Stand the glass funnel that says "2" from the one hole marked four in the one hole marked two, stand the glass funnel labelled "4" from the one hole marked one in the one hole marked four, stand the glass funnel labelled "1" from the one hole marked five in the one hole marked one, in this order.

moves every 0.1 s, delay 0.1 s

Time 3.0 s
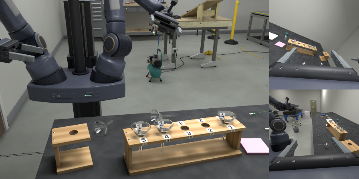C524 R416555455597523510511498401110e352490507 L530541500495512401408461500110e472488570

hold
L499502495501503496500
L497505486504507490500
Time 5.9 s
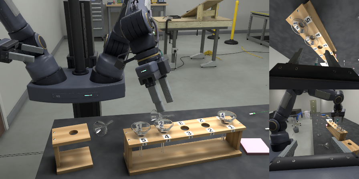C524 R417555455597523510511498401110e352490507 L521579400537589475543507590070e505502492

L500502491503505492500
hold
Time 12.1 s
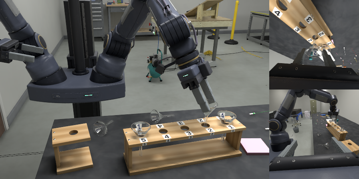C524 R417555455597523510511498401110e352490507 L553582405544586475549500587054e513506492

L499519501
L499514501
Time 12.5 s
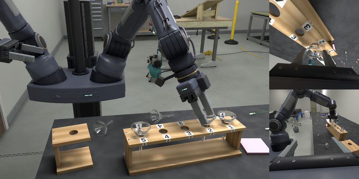C524 R417555455597523510511498401110e352490507 L553591405544586475549500587054e514508490

hold
hold
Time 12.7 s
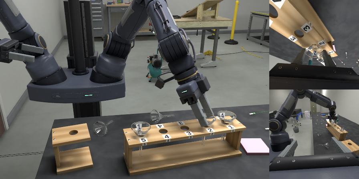C524 R417555455597523510511498401110e352490507 L553592405544586475549500587054e514508490

hold
L499499501500500500517
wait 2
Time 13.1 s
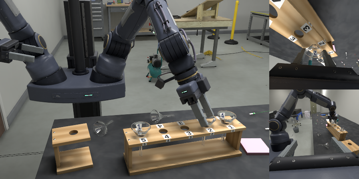C524 R417555455597523510511498401110e352490507 L553592405544586475549500587054e514508490

hold
hold
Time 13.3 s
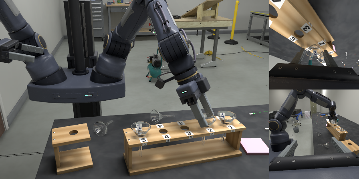C524 R417555455597523510511498401110e352490507 L553592405544586475549500587068e514508490

hold
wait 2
L500487501e503499504
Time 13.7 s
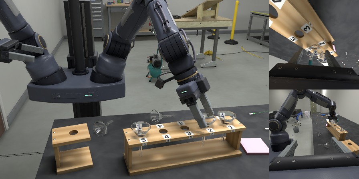C524 R417555455597523510511498401110e352490507 L553592405544586475549500587071e514508490

L501475501
L508470503
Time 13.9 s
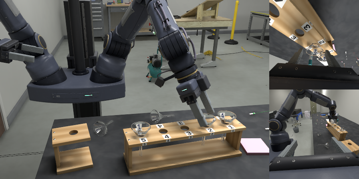C524 R417555455597523510511498401110e352490507 L553589405544586475549500587071e514508490

L517475505
L526485507500500499500
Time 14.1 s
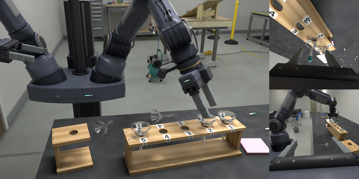C524 R417555455597523510511498401110e352490507 L555583406544586475549500587071e514506492

L531493508
L529498508499500499500
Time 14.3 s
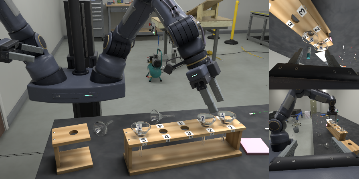C524 R417555455597523510511498401110e352490507 L561581407545586475549500587071e516506494

L523500507
L512500504
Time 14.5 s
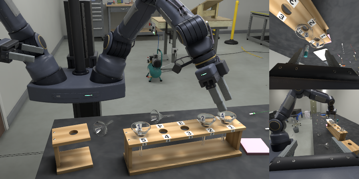C524 R417555455597523510511498401110e352490507 L567581408545586475549500587071e518507495

hold
hold
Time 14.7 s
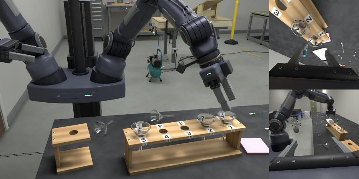C524 R417555455597523510511498401110e352490507 L569581409545586475549500587071e519507495

hold
L499508502
L499517502
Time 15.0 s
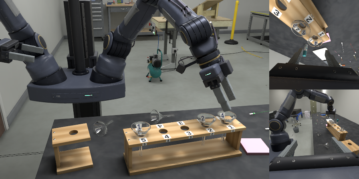C524 R417555455597523510511498401110e352490507 L569581409545586475549500587071e519507495

L500522501
L500519501
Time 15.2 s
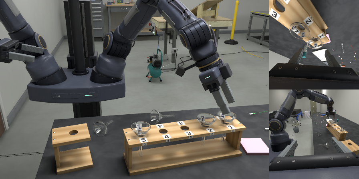C524 R417555455597523510511498401110e352490507 L569585409545586475549500587071e519508495

L499515501
L499510501
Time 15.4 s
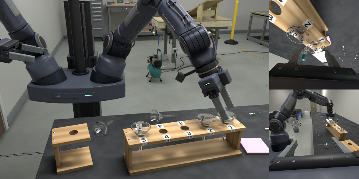C524 R417555455597523510511498401110e352490507 L569589409545586475549500587071e520509493

L499505501
hold
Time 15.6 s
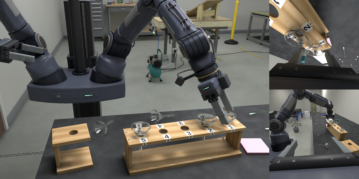C524 R417555455597523510511498401110e352490507 L569592409545586475549500587071e520510493

hold
L500499501500500500479
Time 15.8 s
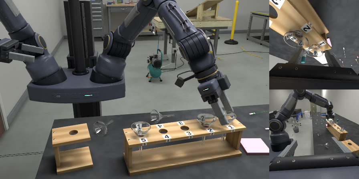C524 R417555455597523510511498401110e352490507 L569592409545586475549500587071e520510492

hold
hold
L499499501
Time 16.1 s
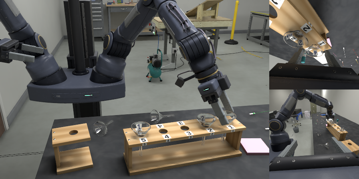C524 R417555455597523510511498401110e352490507 L569592409545586475549500587068e520510492

hold
hold
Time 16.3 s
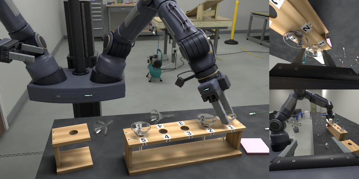C524 R417555455597523510511498401110e352490507 L569592409545586475549500587054e520510492

hold
L499499501500500500494
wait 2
L499489501
L499477501
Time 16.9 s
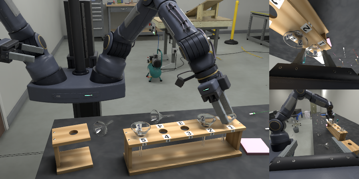C524 R417555455597523510511498401110e352490507 L569592409545586475549500587054e520510492

L499462501
L500454501
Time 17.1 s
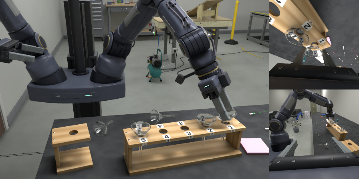C524 R417555455597523510511498401110e352490507 L569588409545586475549500587054e519509493

L498450500
L495452500
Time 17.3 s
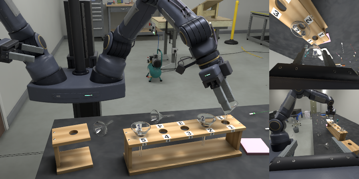C524 R417555455597523510511498401110e352490507 L569579409545586475549500587054e519507496

L485462498e495494504
L475474495
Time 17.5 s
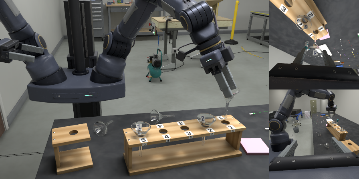C524 R417555455597523510511498401110e352490507 L568569409545586475549500587054e517505497

L462486491
L451494488
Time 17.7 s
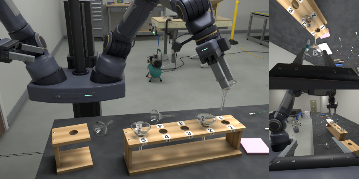C524 R417555455597523510511498401110e352490507 L563563408545586475549500587054e516504498

L446498488
L444499488
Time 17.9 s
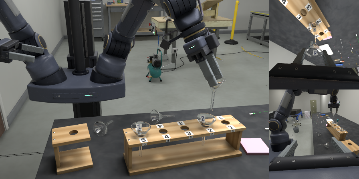C524 R417555455597523510511498401110e352490507 L553562405545586475549500587054e512502497

L447499489
L452501490
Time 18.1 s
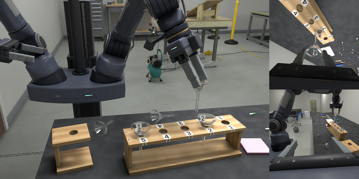C524 R417555455597523510511498401110e352490507 L541562402545585475549500587054e508501495

L460505491
L468510493
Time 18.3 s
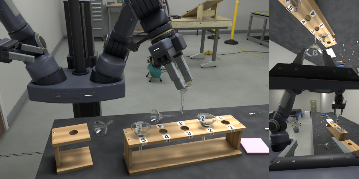C524 R417555455597523510511498401110e352490507 L531562400545586475549500587054e504501493

L479513496
L486514498
